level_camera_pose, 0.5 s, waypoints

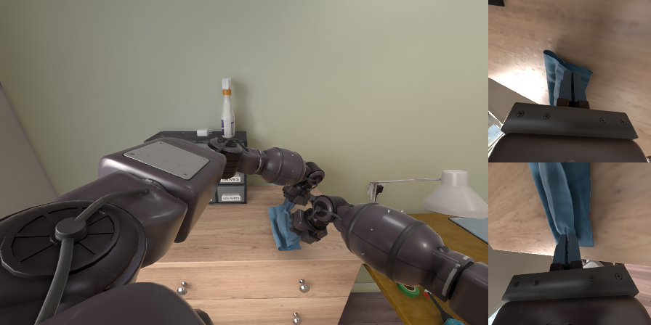R 162 453 431, -39 87 30, 90 43 -5, 2. L 172 453 580, -43 90 3, 90 44 -6, 2. Camera 497, 0 40 92, 100 0 0
R540613358461587530590543495002 L543613395457590503590544494002

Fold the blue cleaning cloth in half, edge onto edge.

R542614358459586530589545495000 L544614395454589504589546493000
